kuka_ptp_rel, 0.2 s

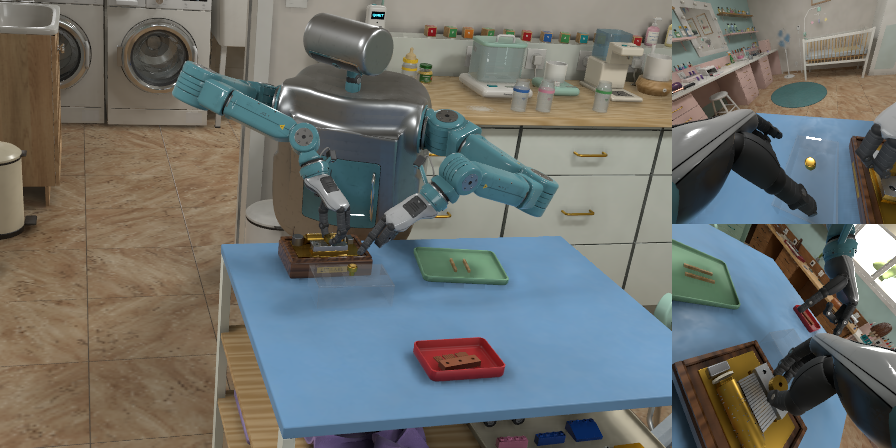R joints 127 18 -108 113 75 -46 52, 474 53 888, 0 0 -100, 60 80 -1, 19, tips 15 28 124, 24 61 125, 6 62 125. L joints 87 54 -57 100 94 -64 28, 577 173 938, -19 -47 -86, -92 39 0, 68, tips 15 9 124, 15 -103 125, 6 -44 74. Torso joints 164. Base. Camera 2238 412 1680, -90 -18 -39, -23 97 9

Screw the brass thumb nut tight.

R: PTP_REL {A1 -1.11, A2 -4.40, A3 2.11, A4 1.82, A5 -7.94, A6 -14.73, A7 25.38}
R: GRIP(4.0)
L: PTP_REL {A1 -0.41, A2 0.05, A3 -0.09, A4 -0.13, A5 -0.01, A6 0.30, A7 -0.30}
SET_torso({t1 2.3})
